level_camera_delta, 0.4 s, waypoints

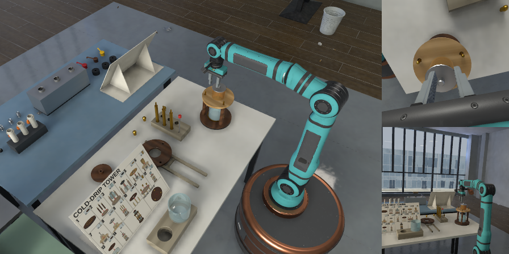R 145 1053 1232, 0 100 0, -82 0 57, 34. Base. Camera 1340, 2 75 66, 100 -2 0

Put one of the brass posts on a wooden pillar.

R396512452500445501499 B500500500
